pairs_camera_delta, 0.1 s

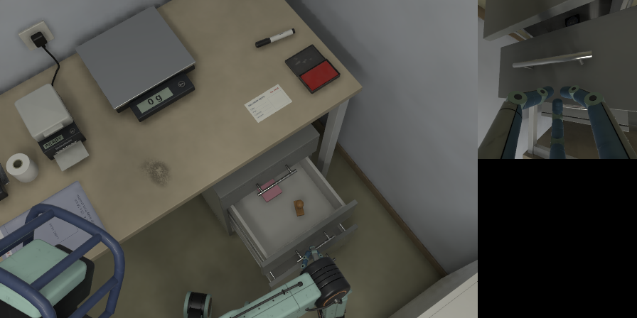R 260 332 1774, -12 -62 78, -92 -24 -32, 13, tips 0 -16 146, 12 7 147, -13 8 147. Camera 2211, -6 -38 -92

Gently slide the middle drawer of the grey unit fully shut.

position x=-6 y=-1 z=+21 rotation rx=-0.2 ry=-0.8 rz=-2.0 grip=-9 thumb thumb_x=+0 thumb_y=+4 thumb_z=+1 index index_x=-5 index_y=-3 index_z=+0 middle middle_x=+4 middle_y=-3 middle_z=+0
